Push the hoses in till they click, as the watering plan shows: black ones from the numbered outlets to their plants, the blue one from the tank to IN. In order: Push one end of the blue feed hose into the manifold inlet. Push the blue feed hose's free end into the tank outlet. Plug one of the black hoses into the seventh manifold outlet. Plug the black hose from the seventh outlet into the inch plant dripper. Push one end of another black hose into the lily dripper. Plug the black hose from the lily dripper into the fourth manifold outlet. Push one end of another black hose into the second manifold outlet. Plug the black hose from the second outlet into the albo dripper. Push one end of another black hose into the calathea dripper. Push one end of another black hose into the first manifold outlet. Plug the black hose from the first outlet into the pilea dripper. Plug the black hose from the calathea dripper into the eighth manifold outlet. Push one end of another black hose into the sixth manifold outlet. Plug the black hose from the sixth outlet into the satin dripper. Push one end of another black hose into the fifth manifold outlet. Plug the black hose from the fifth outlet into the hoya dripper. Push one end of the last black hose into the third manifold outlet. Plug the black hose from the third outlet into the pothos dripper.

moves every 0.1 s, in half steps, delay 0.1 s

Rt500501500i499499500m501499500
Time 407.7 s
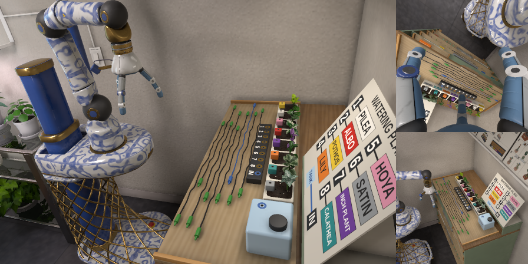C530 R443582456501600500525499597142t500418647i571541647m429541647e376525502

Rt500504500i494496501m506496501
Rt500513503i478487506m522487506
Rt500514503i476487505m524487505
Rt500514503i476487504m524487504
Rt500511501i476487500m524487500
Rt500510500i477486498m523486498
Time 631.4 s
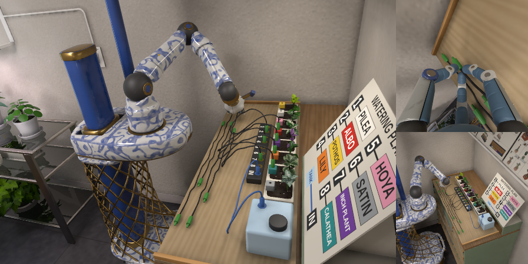C530 R535650555522567571480575436006t500485647i509504648m493504648e486558565

R500456497494500502500t500506499i493498498m504499498e471468503
R499460498488500505500t500505500i495499498e463472512
R500470497481500505500t500505500
R500476497477500506500t500506499i496499497
R500476497474500509500t500506499
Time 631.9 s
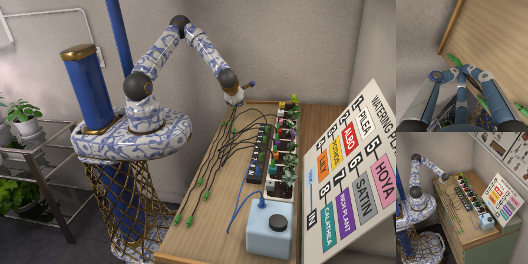C530 R535641554520573565478568430001t500494647i508504649m492504649e478551567

R500474497472500507500t500508495i484491491m514492492
R499478496477500506500t500515490i474485482m524486483
R499482498480500507500t500521485i467480474m532481475
R500486497483500504500m531482475e474506516
R500490500488500502500
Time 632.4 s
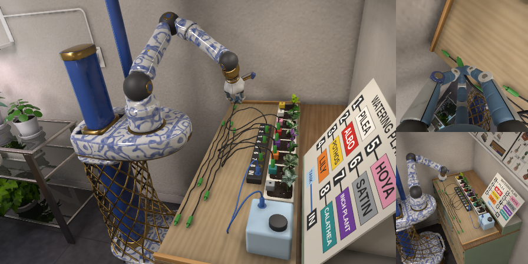C530 R534636553514587547474549417000t500495647i506503648m493504648e467547571

R500496500
hold
hold
hold
R495478497
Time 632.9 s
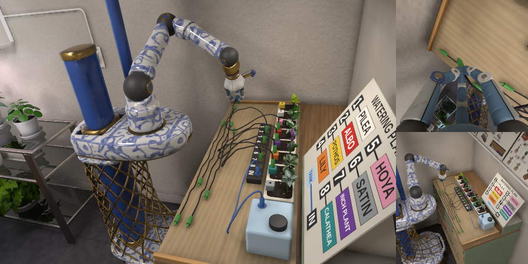C530 R534635553513589543473545415000t500495647i505504648m493504648e465548572

R489456493500502503500
R484436490498504504500e470470492
R478424487494504505500e462470492
R464428473489508509500e455474496
R456440456484514516500e465484498
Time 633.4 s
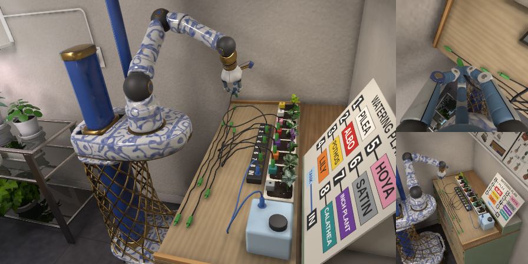C530 R531622550512591540471542414000t500495647i505504648m493504648e459542570

R493466441480520519500e514504498
R546488433475522520500e570524494
R583500434475522520500e601538486
R592500436476520518500e607544476
R595500439476520515500e604548468
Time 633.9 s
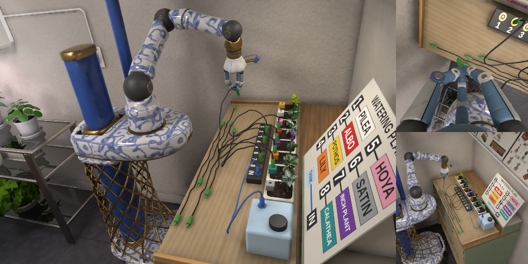C530 R535614535502598522451520415000t500495647i506504648m494503648e467544569

R598502439475520513500e602552460
R596514441476520512500e597556453
R590530443476520509500e590560451
R568558456481516505500e566562466
R541582471487510503500e541560484
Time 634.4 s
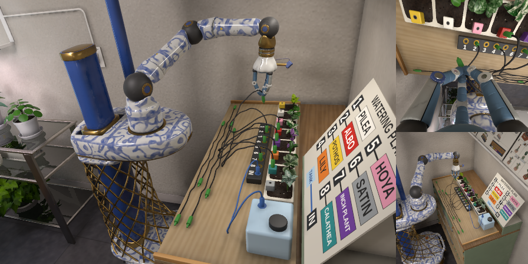C530 R560617518490599500435493424000t500495647i506504648m494504648e493559558

R508584485e515548506
R486572496e497534521
R477552504
R477536504499500498500
R486520502
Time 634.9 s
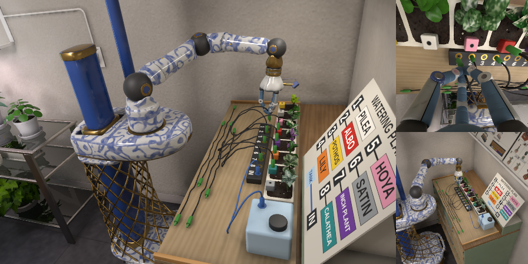C530 R562636514488599495432488428000t500495647i506504648m494504648e498570558

hold
hold
hold
hold
hold
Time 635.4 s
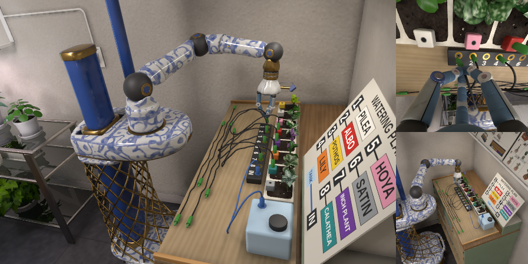C530 R560639514488599495432488428000t500495647i506503648m494504648e497571560

R503506495
R505512491
R502512493
R496510498
R494508502
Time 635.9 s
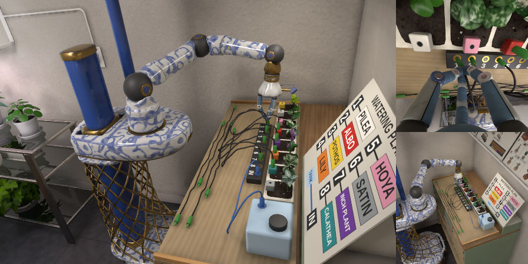C530 R561641513488599495432488428000t500495647i506503648m494504648e498572559

R496508501
R497508500
R498506501t500519488i473484479m527485479
Rt500515491i478487484m522487484
R500504500t500511494i483490489m517490489
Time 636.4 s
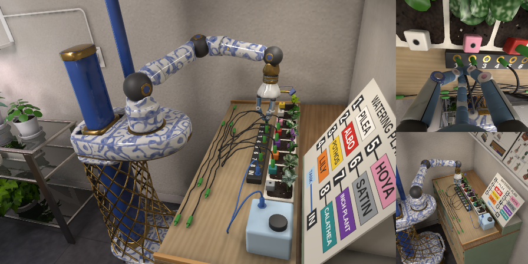C530 R560642513488599495432488428000t500496647i506504648m494504648e497572560

R500504500t500506497i488493493m511493493
hold
R501504502502500499500m512493493
R504504505505500493500i488493493m512493493
R506506508505500488500
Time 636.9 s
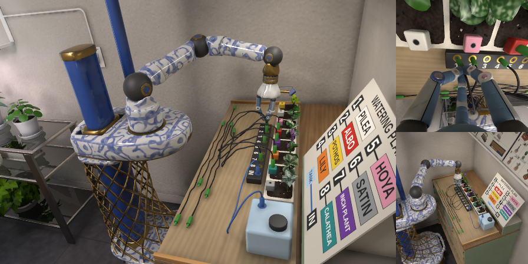C530 R560642513489599495432489428000t500495647i506504649m493504649e497572560

R508508509507500484500
R508508506507500484500
R505512503
R503516503
R501520502
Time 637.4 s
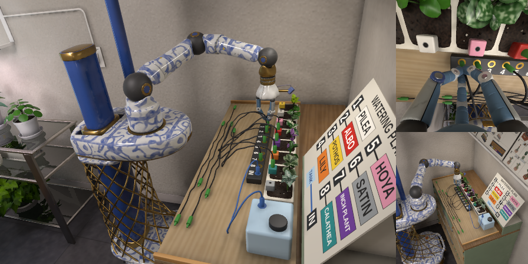C530 R561643515500600500431500428000t500495647i506504649m493504648e494569562

R501524502e503516503
R501526502e503518503
R501522502
hold
hold
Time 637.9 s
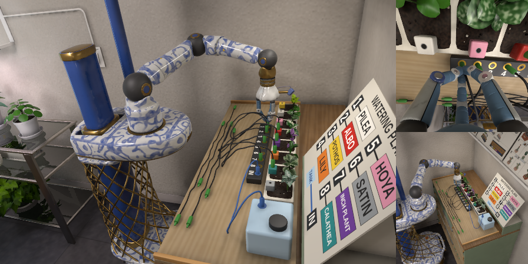C530 R562645515500600499431500428000t500495647i506504648m493504648e495571562

R501510502
R501500502
R500494500
R500490500502500499500
R500492500t500508496i487492492m513493492
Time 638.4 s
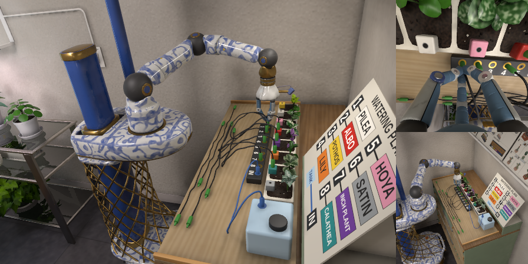C530 R561644515500600500431500428000t500495647i507504649m493504648e494570562

Ri485492491m514492491
Rt500509495i484491490m515492491
Rt500510495i483490490m516491490
Rt500510494i483490489
R502498499t500505496i489494492m511494492
Rt500495499i500500496m500500496
R500500500t500488500i508505498m493505498
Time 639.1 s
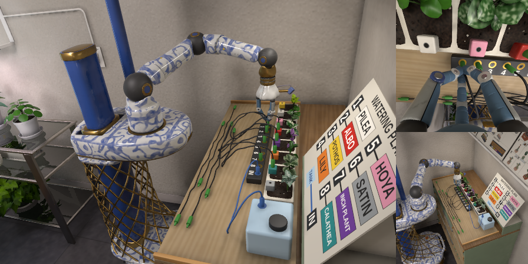C530 R562643515500600500431500428000t500495647i506504649m493503649e494570562

Rt500487501i509506499m492506499
Rt500491501i509506499m493506499
Rt500497500i505503500m495503500
R500498500i502501500m498501500
R500478500t500494500i505502500m495503500
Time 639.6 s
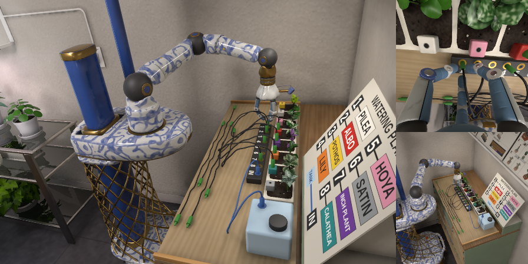C530 R562643515500600500431500428020t500482647i516509646m484509646e494569562

R501454502t500489500i509505500m491505500e496484498
R509434511t500487500i511506500m489506500e496478495
R518424522e497470490
R521424522e500472487
R514434514
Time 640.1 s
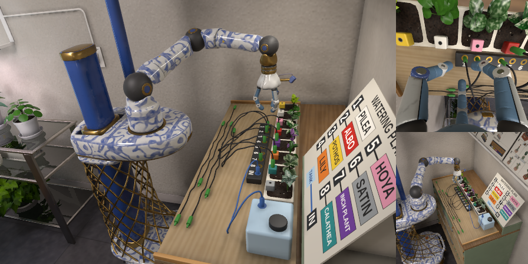C530 R564630518500600500431500428043t500470647i526515646m474515646e493564561

R506458508
hold
hold
hold
Rt500492500i495498500m505498500
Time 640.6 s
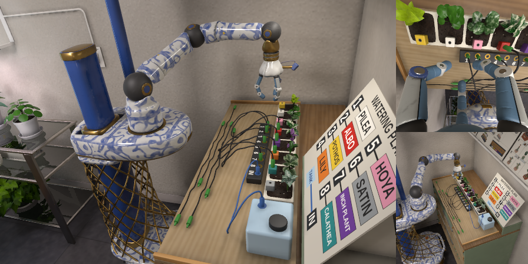C530 R566621520500600500431500428047t500469647i527516647m473516646e493561559

Rt500486500i494497502m506497502
hold
Ri494496501m506496501
Ri492495499m508495499
Ri491495498m509495498
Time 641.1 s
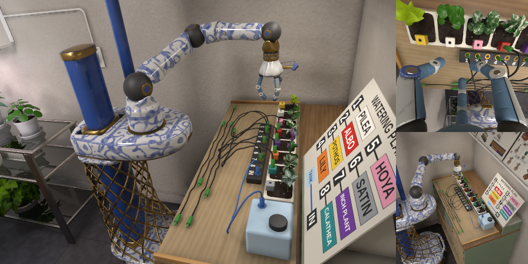C530 R566621520500600500431500428046t500455647i521512648m479512648e493561559

Rm506496499
hold
hold
hold
R494480492500490500500
R485462482500478500500
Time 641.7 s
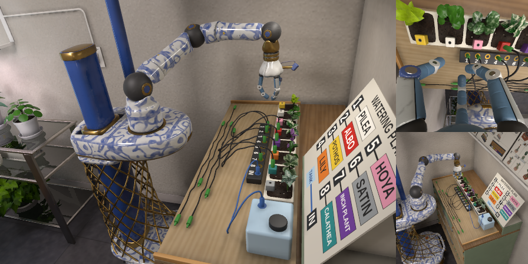C530 R566621520500600500431500428035t500455647i513508647m486508647e493561559

R474462469501466502500
R468476459500454503500e489472491
R461488450498442501500e488472492
R455494443498434501500e487468490
R453496440500432503500e487464485
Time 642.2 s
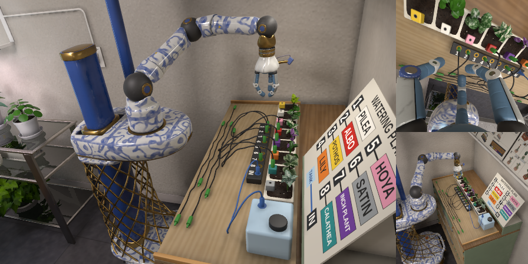C530 R559614511501600500461501408035t500455647i513508647m486508647e490553557

R452500439500430503500e489462481
R452500439500430503500e486462477
R450500440497430503500e487460475
R452500439497430503500e486458470
R452498439498428501500e486456465
